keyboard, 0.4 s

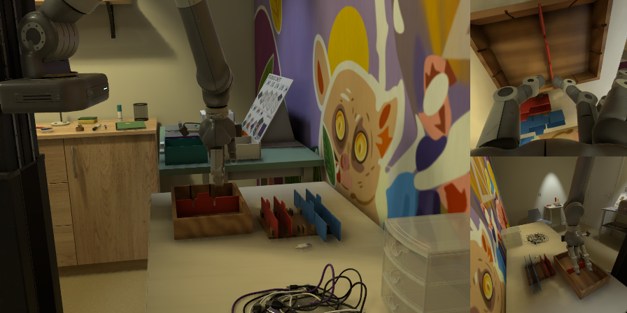R -52 364 1251, 0 99 12, 7 -12 99, 12, tips 0 -19 176, 30 124 158, 0 17 178, -30 120 161. Camera 482, -1 24 97, 100 2 0

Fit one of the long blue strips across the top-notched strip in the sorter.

> d100 s14 k2 e29 j1
